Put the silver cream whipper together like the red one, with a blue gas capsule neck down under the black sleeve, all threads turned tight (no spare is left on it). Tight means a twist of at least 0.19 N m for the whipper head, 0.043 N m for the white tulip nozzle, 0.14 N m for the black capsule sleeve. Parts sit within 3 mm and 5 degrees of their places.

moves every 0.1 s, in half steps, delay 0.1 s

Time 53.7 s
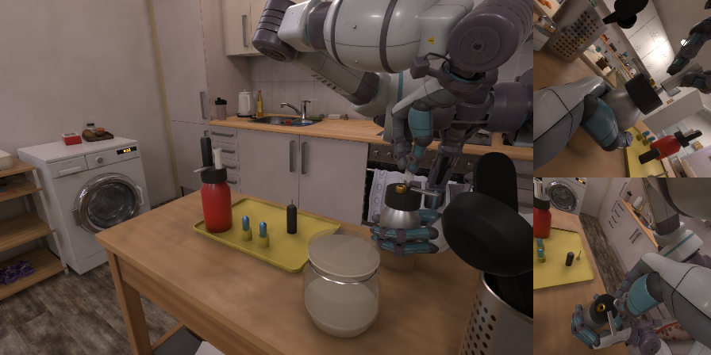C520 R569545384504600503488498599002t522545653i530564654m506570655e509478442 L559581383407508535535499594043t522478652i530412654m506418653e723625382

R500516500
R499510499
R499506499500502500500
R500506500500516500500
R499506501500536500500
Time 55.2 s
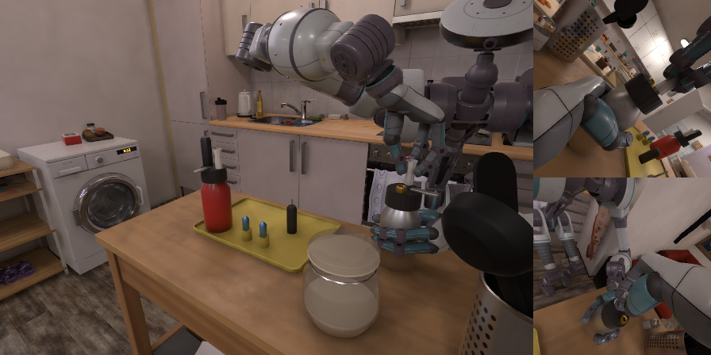C520 R571547386501600495600499494001t522545653i530564654m506570655e495484482 L559581383407508535536499593043t522478652i530411654m506418653e724624382

R503506497497592497500t498510496
R503506497497584497500
R501506496499578499500
R503506494499574501500e548416540
R501506496499570501500
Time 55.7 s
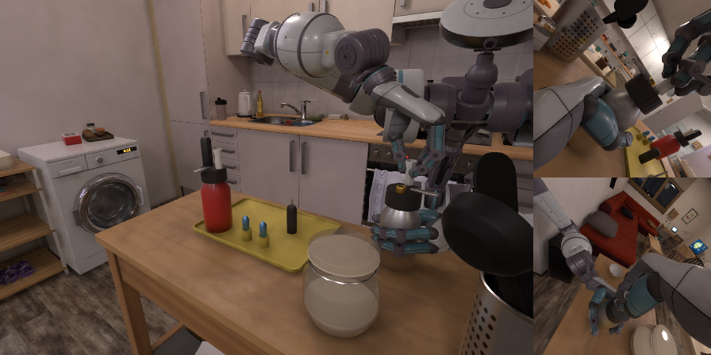C520 R572547385498600495567497426001t522545652i530564654m506570654e497479502 L559581383407507536536499593043t522478652i530411654m506418653e724624382

R498506496499566501500e591368520
R498506496500562500500
R498506496500558500500
R497506494499556501500e596402483
R496506496499558501500e549452475
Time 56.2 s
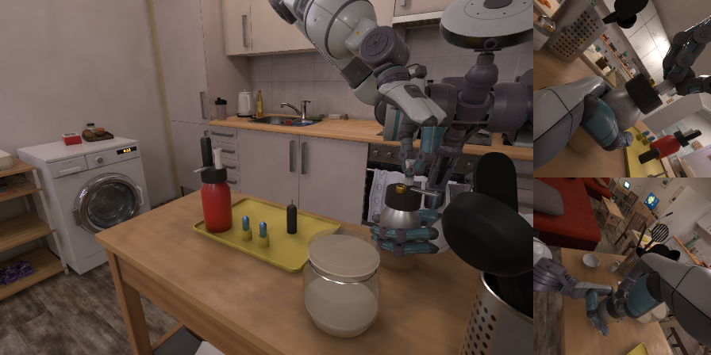C520 R572547385496600496522497402001t522545652i530563654m506570654e521447505 L559581383407507536536499593043t522478652i530411654m506418653e723624382

R496506496500564500500e510486463
R494506494500572500500e494500445
R494506494500584503500e492504418
R496506493500596503500e497504387
R494506492501606501500e501510363
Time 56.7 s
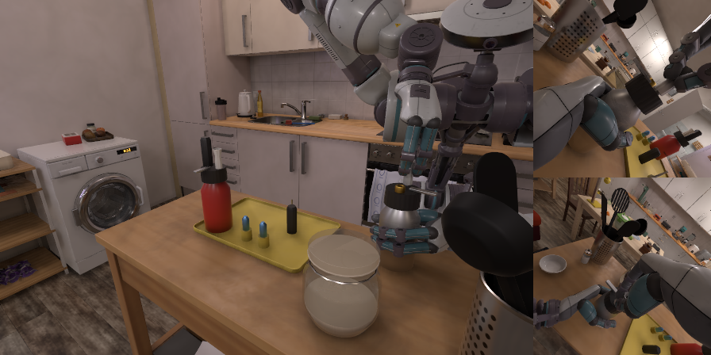C520 R572547384494600499454497411001t522545652i530563654m506570654e525441494 L559581383407508535535500594043t522478652i530411654m506418653e723625382

R494506492501610501500e499524350
R494506494501610501500e492544349
R493506496503608503500e495548363
R491506497503592503500e513526399
R496506499503566503500e524506437
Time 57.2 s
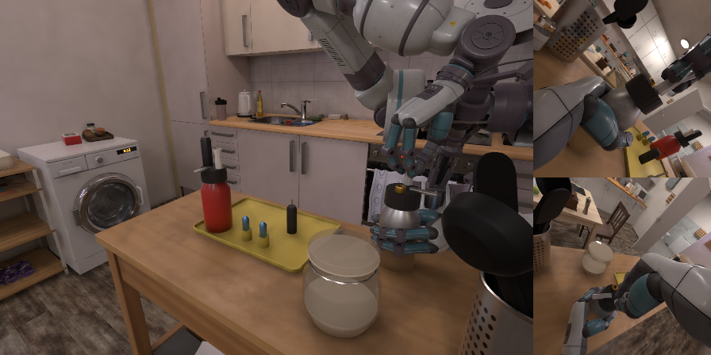C520 R571547383498600504401498488001t522545652i530563653m506570654e523449460 L559581383407508535535500594044t522478652i530411654m506418653e723625382

R497504500503538503500i499499500
R496504502501516501500
Re498504493
hold
hold
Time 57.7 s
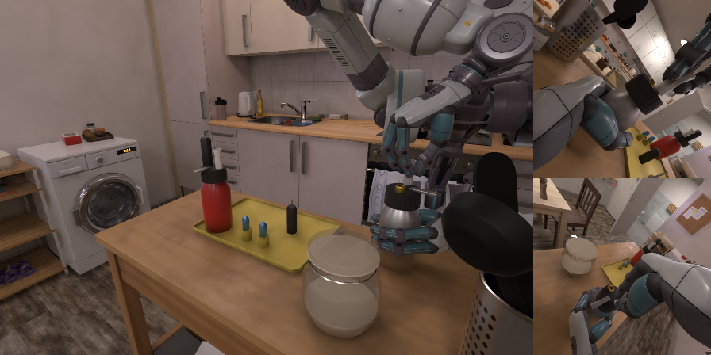C520 R571547383498600505401497512002t521544652i530563654m506570654e526450452 L559581383407508535535500594044t522478652i530411654m506418653e723625382

Rt498511497
R499506499t499505499i500499500m500497499
R497506500501498499500t501500500i500501500m500500501
Rt500499500m500501500
R497506500500498500500
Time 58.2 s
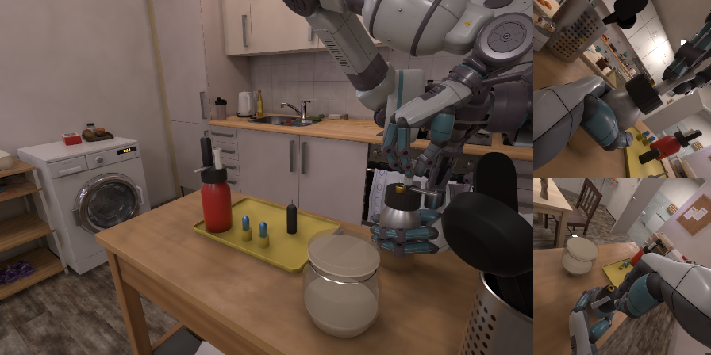C520 R571547383498600505401498511003t522543653i530563654m506570655e526450451 L559581383407507535535500594044t522478652i530411654m506418653e723625382

R500504500500496500500t500500499i500502500m500501499
R500502500500492500500t500499500i500503501m500502500
R499502501500480500500t500495500i500509501m500507500
R500502503500462500500t499490500i500519501m500511500
R502500504499432499500t499490500i500521500m500508500e452528551
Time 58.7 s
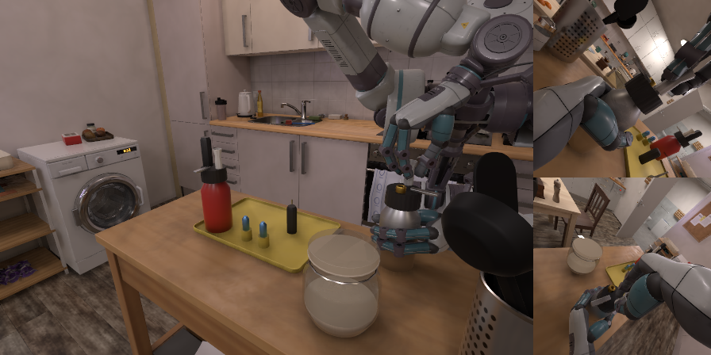C520 R571547383498600505400498500013t522539653i530569654m506576654e525450453 L559581383407507535535500594044t522478652i530411654m506418653e723625383

R503498503497406497500t500495500i500510500
R502500504497392497500t500500501i500501500
R502500504498388496500t500502500e400596614
R502498504497394494500t500502500
R500498503497402494500
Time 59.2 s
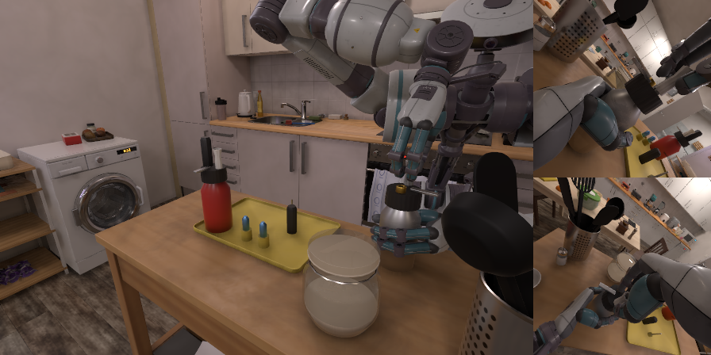C520 R572547384496600502436499423028t521533653i530582654m506582654e507464473 L559581383407508535535500594044t522478652i530411654m506418653e723625382

R500498503497408494500e435614598
R500498503500414494500
R499498501500418494500
R497498500500422494500e471580545
R499500501500424494500
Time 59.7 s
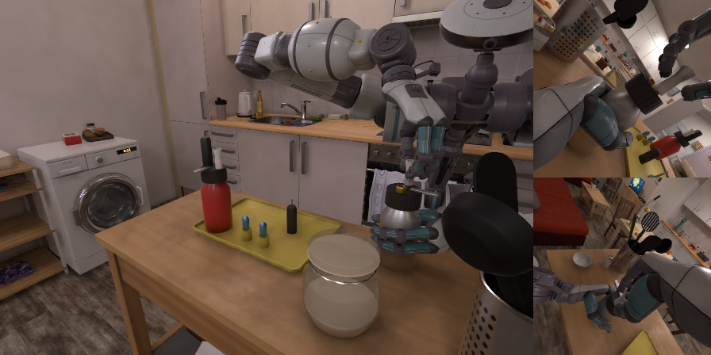C520 R572546385497600499510499401027t521534653i530581654m506582654e492489495 L559581383407508535535500594044t522478652i530411654m506418653e723625382

R496500502501426496500
R497498500501424496500
R497498500501424496500
R496498499503422497500
R496500499503420497500e497506451
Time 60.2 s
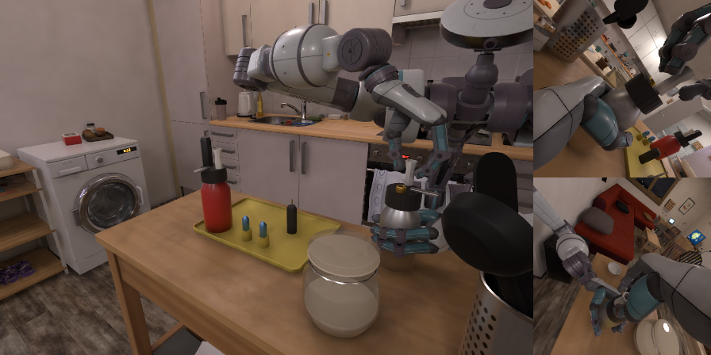C520 R571546385499600499571500430027t521534653i530581654m506582654e489499497 L559581383407508535535500594044t522478652i530411654m506418653e723625382

R497500497501414499500
R496502499501408499500
R496500499503400500500
R496500496503392500500e518484388
R497500494503388500500
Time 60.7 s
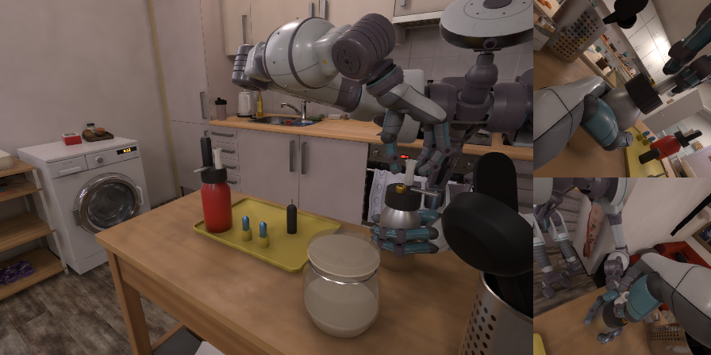C520 R570546386500600498600500505027t521534653i530581654m506582654e490498480 L559581383407508535535500594044t522478652i530411654m506418653e723625382

R497500494504386501500
R497498494504386501500e537482386
R498500496503386503500
R498502496503388503500
R500500494503390503500e545472421
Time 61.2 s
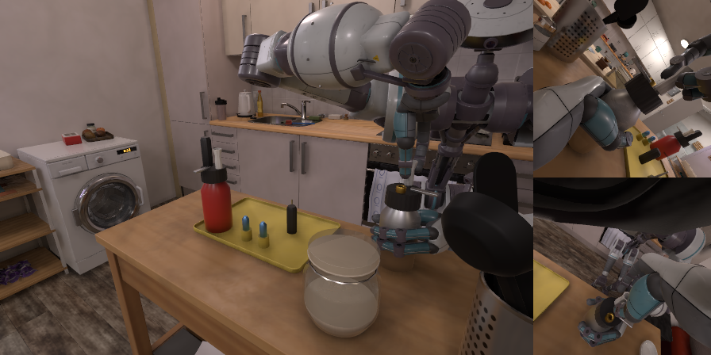C520 R569546385501600498547501588027t521534653i530581654m506582654e497494452 L559581383407507535535500594044t522478652i530411654m506418653e723625382

R500498494501408501500e541462445
R501498496500434503500e536450471
R500498500500464503500
Re513480495
R499502499501498501500
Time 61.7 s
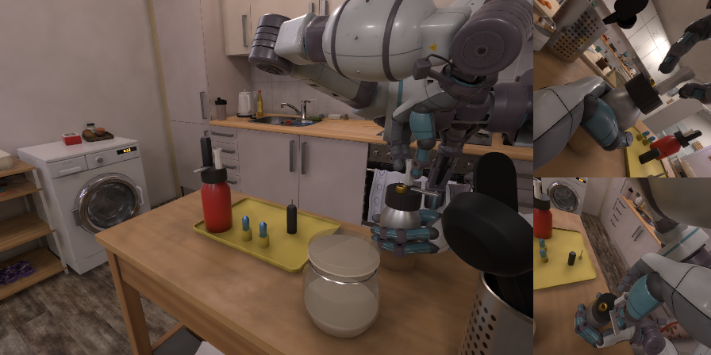C520 R570546384501600499488501599027t521534653i530581654m506582654e506486440 L559581383407507535535500594044t522478652i530411654m506418653e723625382

hold
Rm500499500
Rt500503500i500497500m500496500
Rt500504500i500496500m500495500
R499500499t500504500i500496500m500495500
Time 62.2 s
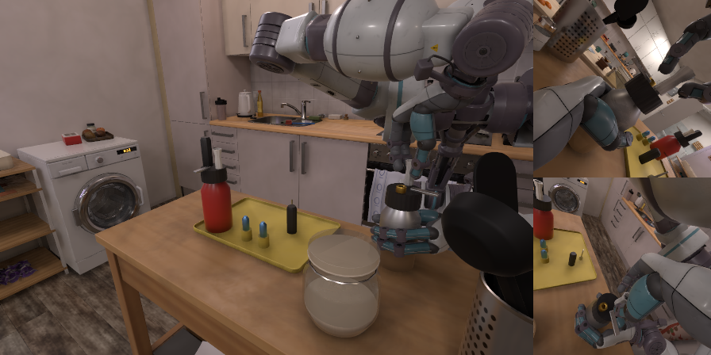C520 R570546384500600500488500599024t521535653i530580654m506579655e507485440 L559581383407507535535500594044t522478652i530411654m506418653e723625382

Rt500504500i500496500m500495500
Rt500503500i500496500m500495500
Rt500503500i500496500m500495500
Rt500504500i500496500m500495500
Ri500496500m500500499
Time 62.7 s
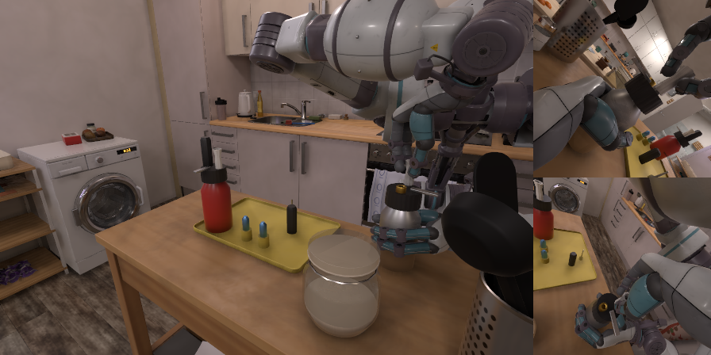C520 R569546384500600500488500599012t521541653i530574654m506572655e507485440 L559581383407507535535499594044t522478652i530411654m506418653e723625382

Rt500504500i500496500m500501499
Rt500499500i500495500
Ri500495500
Ri500495500
Rt500504499i500499499
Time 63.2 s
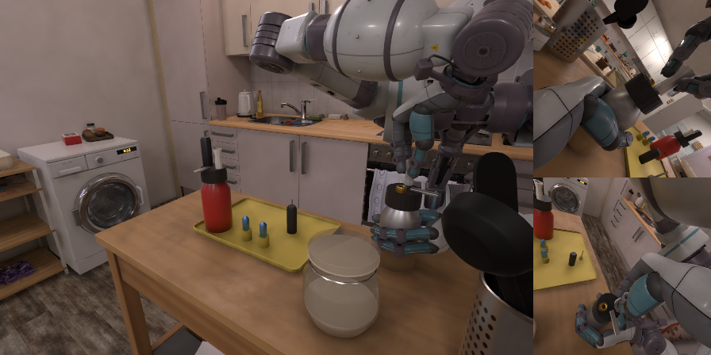C520 R569546384500600500488500599008t521542653i530567655m506573654e507485440 L559581383407507535535499594044t522478652i530411654m506418653e723625382

Rt501509498i500497498m500498499
Rt501512497i500496497m500497498
Rt500507498i500497499m500497499
R500500500500512500500
R500500503500532500500
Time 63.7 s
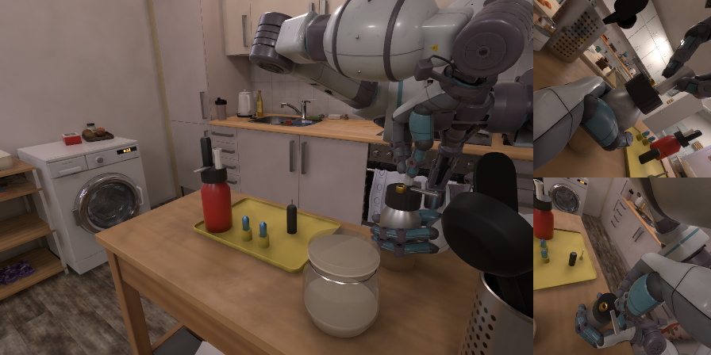C520 R569546384500600500489500599004t522545652i530566653m505573654e507485440 L559581383407507535535500594044t522478652i530411654m506418653e723625382

R499500504500562500500
R499500504500590500500m501497499
R500500503500606500500
R502500504499614499500t500508498i500497499m501496499e458516587 Lt497486498
R503500503499616499500t500509498i500496499
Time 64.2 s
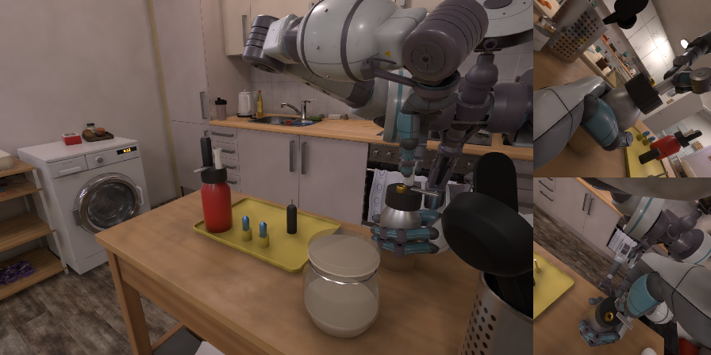C520 R570546385499600500557501582004t522545652i530565654m506573654e502485450 L559581383407507535535500594044t522478652i530411654m506418653e723625382

R503500503499616499500i499496498m500495498
R504500501499616499500t500509497
R504500498499614499500t500510497i499495498m500494498
R504500498499606499500m500495498
R503500497497598497500
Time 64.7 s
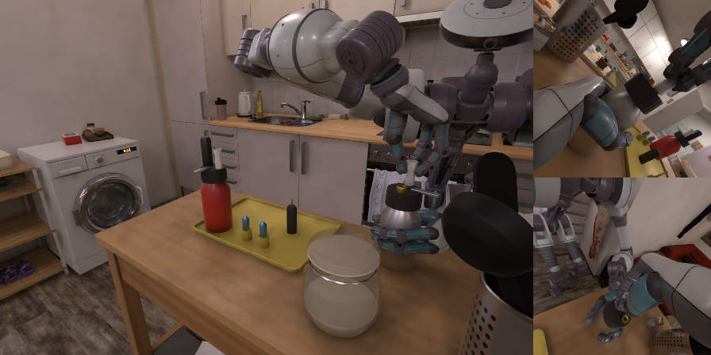C520 R571546386498600501600502492002t522546653i529565653m506572654e493488478 L559581383407508535535499593043t522478652i530411654m506418653e724624382

R504500496496590499500e494510582
R503500494497582500500
R501500496499578499500
R501500496500574500500
R500502494499572501500
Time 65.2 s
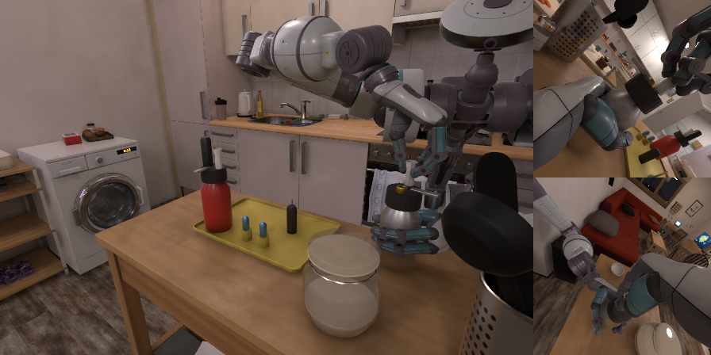C520 R572546385500600501565500424002t522546653i529564653m506572654e493488497 L559581383407507536536499593043t522478652i530411654m506418653e724624382

R500502494499572501500e523452519
R500502494499572501500
R497502494500570500500i500497499
R497502494501572501500e542420482
R497502494500574503500
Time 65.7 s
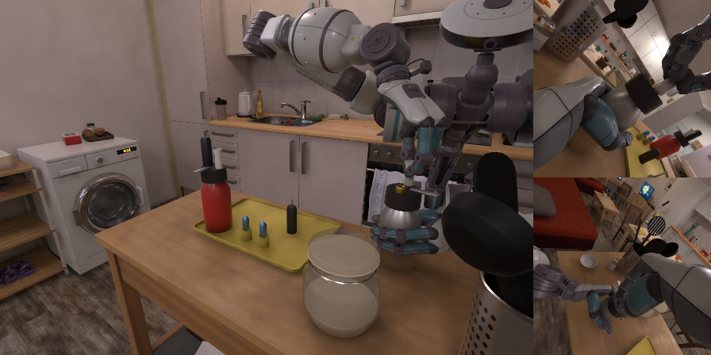C520 R572546384501600501507500400002t522545653i530564653m506572654e500474501 L559581383407508536536499593043t522478652i530411654m506418653e723624382

R497502494500580503500
R497502494500586503500e560418430
R494502494500594503500e544448404
R493502493501600501500e561440392
R493502493501608501500t498511496e588424387
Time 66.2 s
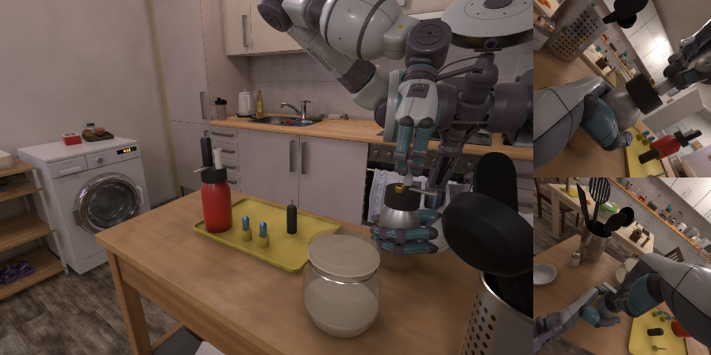C520 R572546383501600499435500424002t522545653i530564653m506572654e513454487 L559581383407508535536499593043t522478652i530411654m506418653e723624382

R496502496503612503500e566460375
R497502497504608504500e518520368
R494502497504586501500e489550390
R493502499504560501500e491538428
R497500503504532501500
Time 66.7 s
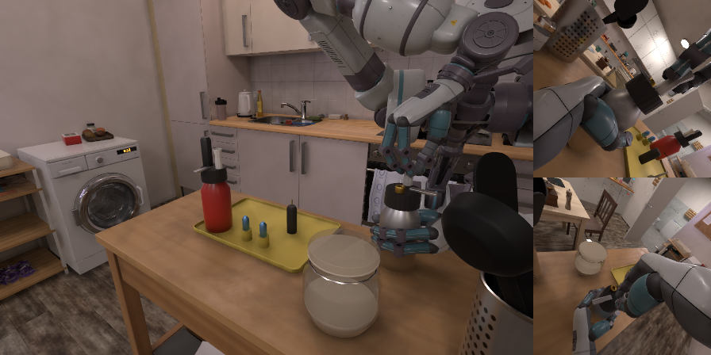C520 R571546382501600498400501502002t521546653i530563653m505572654e522451459 L559581383407508535535499594043t522478652i530411654m506418653e723625382

R503502503504512501500
R500502500
hold
Rt500509498i500499500
Rt500503499m500498499
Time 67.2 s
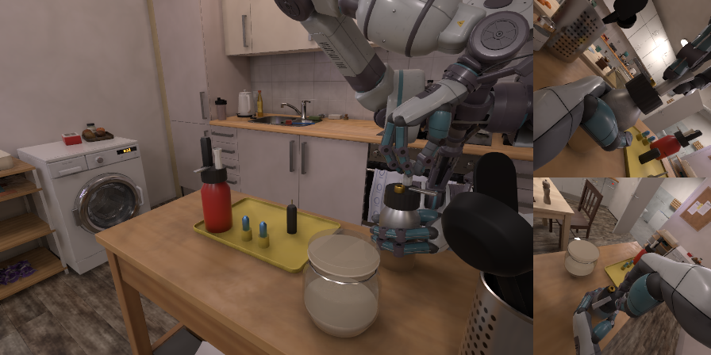C520 R570546383500600499401500511002t521546652i530563653m505572654e523452454 L559581383407508535535499594043t521478652i530411654m506418653e723624382

R500502500501498499500t500499500i500501500m500501500
R500502500
R499502501501496499500i500502500m500501500
Rt500501499i500502500m500502500
R499502501501494499500t500499499i500503500m500503500
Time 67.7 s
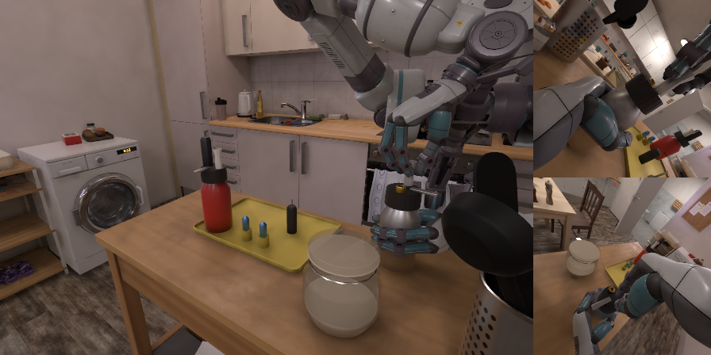C520 R570546382500600499401500510006t521542653i530564653m505573654e522452454 L559581383407508535535499594043t521478652i530411654m506418653e723625382

R501502501501480499500t500495499i500509500m500506500e485512510
R501500501501462499500t500491500i500514501m500508500
R501500501501434499500t500491500i500512501m500505500
R501502501500410500500t500496500i500508501e434550570
R503502503499396499500t500501500
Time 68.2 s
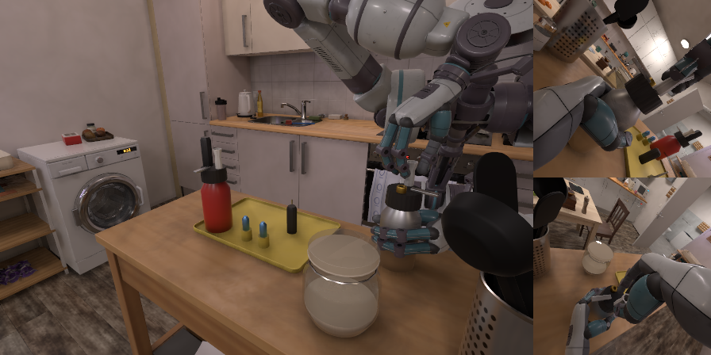C520 R571546383500600501404500474027t521533653i530579654m505582654e517455460 L559581383407507535535499594043t521478652i530411654m506418653e723625382

R502502504500392497500 Lt499487499
R502500504500396497500e417604606
R502500504497402497500
R503502503498408496500
R500502503498412496500
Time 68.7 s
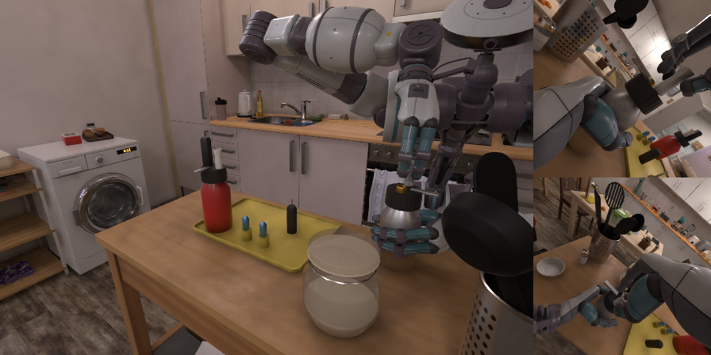C520 R572546384499600501463500407026t521535653i530581654m505582654e498477484 L559581383407508535535499594044t522478652i530411654m506418653e723625382

R500500503498416496500e466588559
R497500503498420496500
R499500501500422497500
R497500500500422497500
R497500500501422496500e490534496
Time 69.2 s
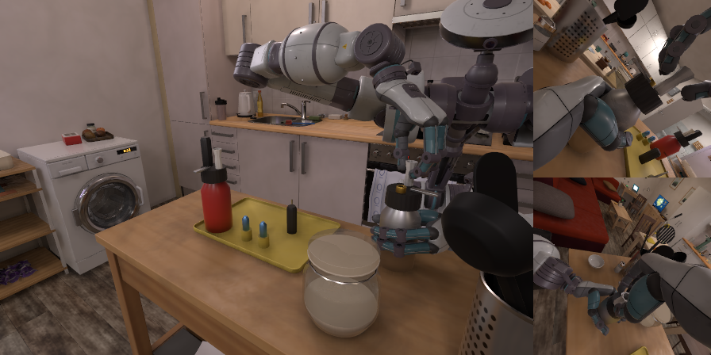C520 R572546385499600500535500406026t521535653i530581654m505582654e490496497 L559581383407508535535499594044t522478652i530411654m506418653e723625382

R496502502501422496500
R497502500501422496500
R497500500501420499500
R496500499501414499500e501500435
R496500499503406497500
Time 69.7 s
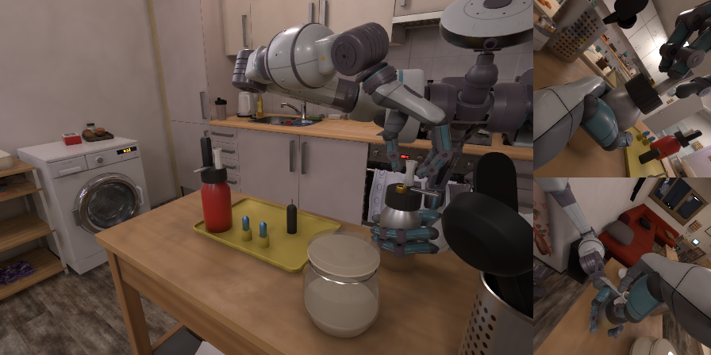C520 R571546385499600499588500453026t521535653i530581654m505582654e488501492 L559581383407508535535499594044t522478652i530411654m506418653e723625382

R496502496503398497500
R497500497503392500500
R498500496503388500500e526484379
R498500496503386500500
R497502494504386501500
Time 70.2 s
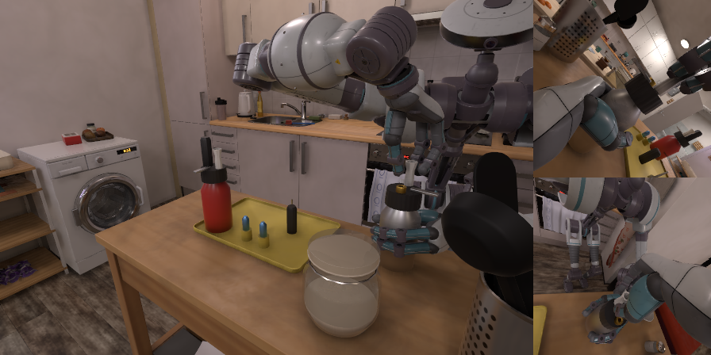C520 R570546385500600498590501544026t521535653i530581654m505582654e492498468 L559581383407507535535499594044t522478652i530411654m506418653e723625382

R497500494504386501500e541488390
R500500494503386503500
R500500494501390501500e545474421
R501500496501410501500e545446449
R501498499503436503500e537442472
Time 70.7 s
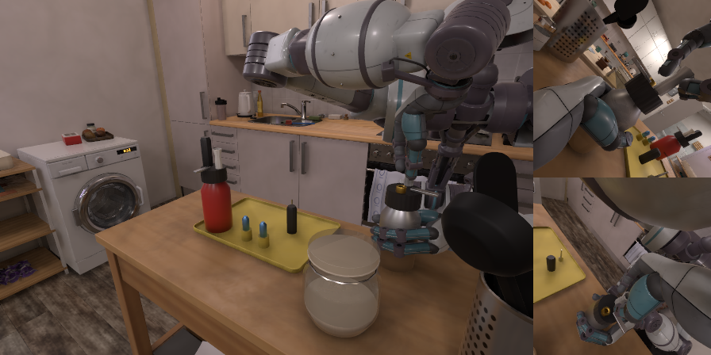C520 R569547384501600499511501599026t521535653i530581654m505582654e501494443 L559581383407507535535499594044t522478652i530411654m506418653e723625382

R500498500503464503500
R499500499501486501500
hold
hold
hold
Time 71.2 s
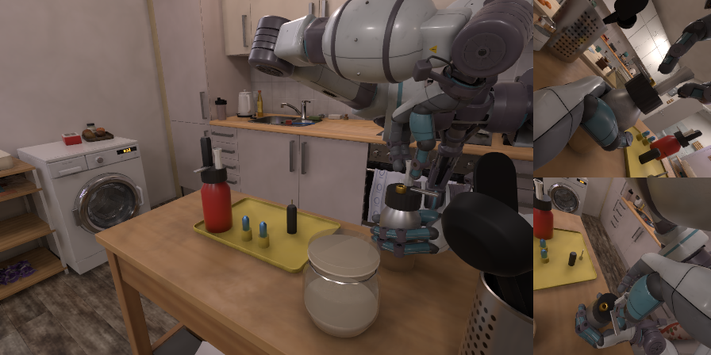C520 R569546384500600500488500599026t521535653i530581654m505582654e506487439 L559581383407507535535500594044t522478652i530411654m506418653e723625382

Rt500503500i500497500m501496500
Ri500496500
Rt500503500i500496500m500495500
Rt500503500i500496500m500495500
Ri500496500
Rt500503500i500496500m500495500
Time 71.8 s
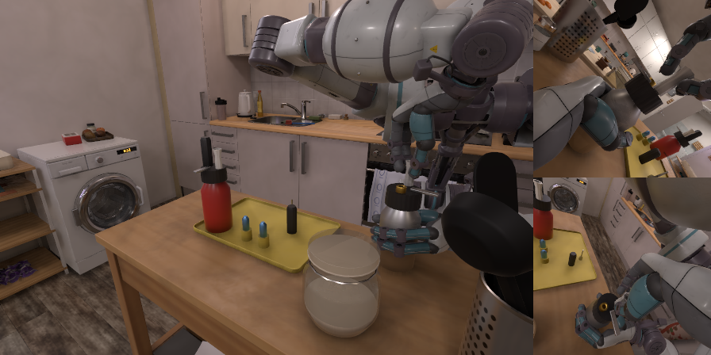C520 R569546384500600500489500599016t521539653i530576654m506575654e506487439 L559581383407507535535500594044t522478652i530411654m506418653e723625382

Ri500496500m499500500
Rt500503501i500496500m500501500
Rt500503501i500496500m500501500
Rt500504500i500495500
Rt500506500i500495500
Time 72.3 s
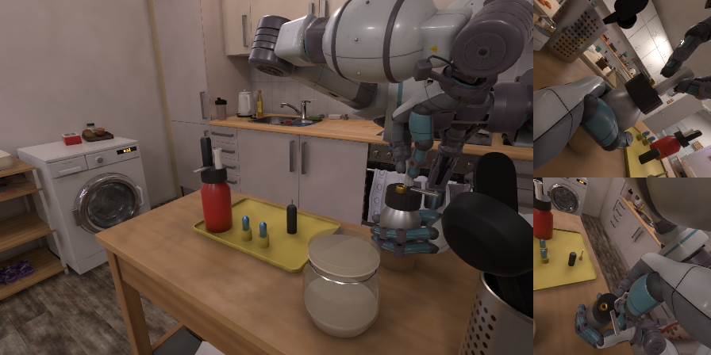C520 R569546384500600500489500599010t521542653i530570655m506575655e506487439 L559581383407507535535499594044t522478652i530411654m506418653e723625382

Rt500506500i500495500
Rt500503499i500499499m500498499
Rt501506497i500498498m500497499
Rt501508497i500497498m500496499
hold
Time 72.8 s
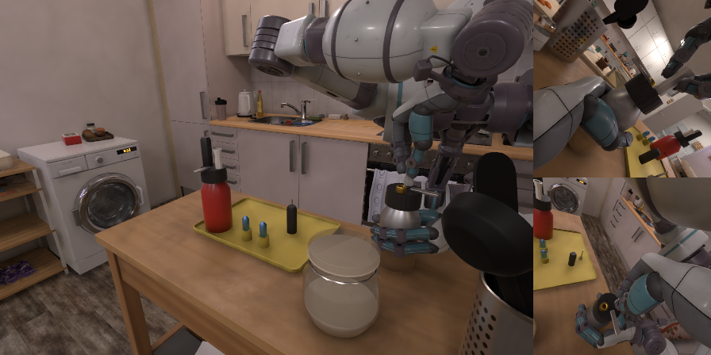C520 R569546384500600500489500599004t522545653i530566654m505574654e506487439 L559581383407507535535500594044t522478652i530411654m506418653e723625382

R500500500500512500500i500497499
R500500503500530500500t500507498
R499500504500562500500i500497499m501496499
R499500504500590500500
R499500504499608499500t500508497
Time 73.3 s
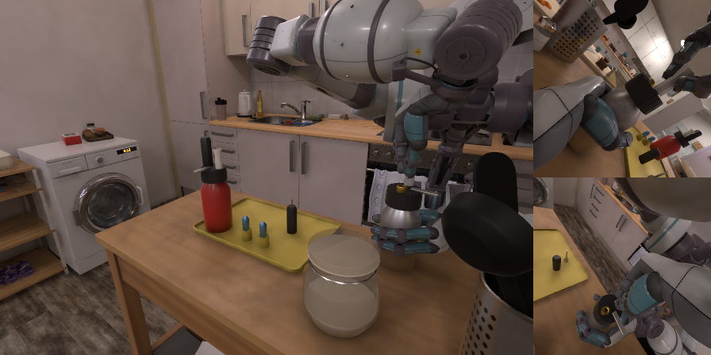C520 R569546384500600500520500598003t522546653i530565654m506574655e504487443 L559581383407507535535500594044t522479652i530411654m506418653e723625382

R500500506499614499500t500509497i499496499m500496498e457516592
R503500506499616499500t500510497m500495498
R504500504499616499500
R506500503499616499500i500496498
R504500501497616497500
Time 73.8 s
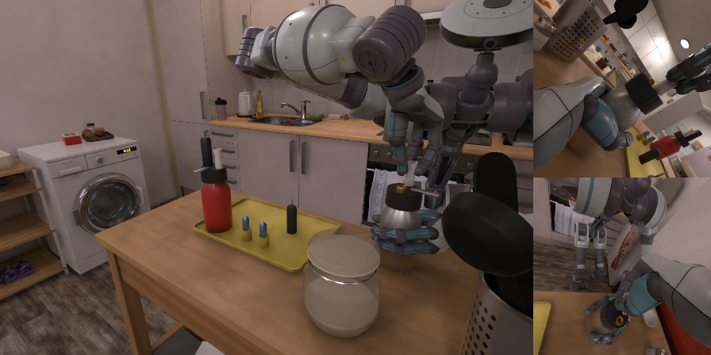C520 R570547386499600500595501533002t522546653i529564654m506573655e495489466 L559581383407508535535499594044t522479652i530411654m506418653e724624382

R506500500497608497500
R504500498497598497500e487520598
R506500497499590499500
R504500496497582500500
R503500497497576500500
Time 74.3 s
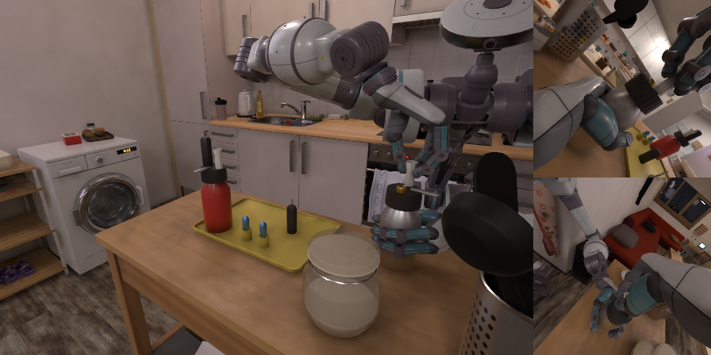C520 R571547386500600500583500445002t522546653i530564653m506573654e491492492 L559581383407508536536499593044t522478652i530411654m506418653e724624382

R503500497497574500500e507488539
R501500496499572499500
R501500496500572500500
R501500496500572500500t499510497m500495498
R503500494499572501500e529434489
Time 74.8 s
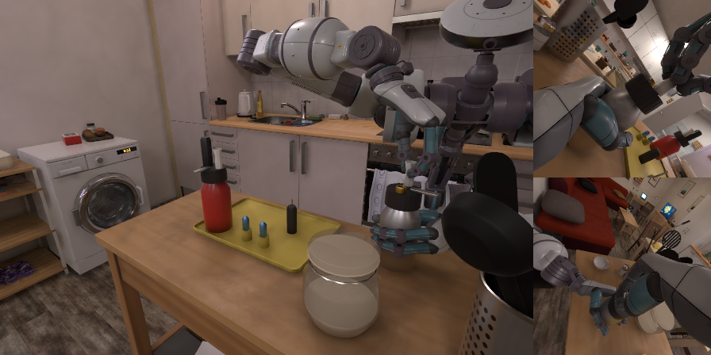C520 R572547385500600500531500405002t522547653i530564653m506573655e494486501 L559581383407508536536499593044t522478652i530411654m506418653e723624382

R500500494499576501500
R497500494499578501500
R498500493501582501500e559398443
R498502493501590501500e570396423
R498502493501596501500e568414402
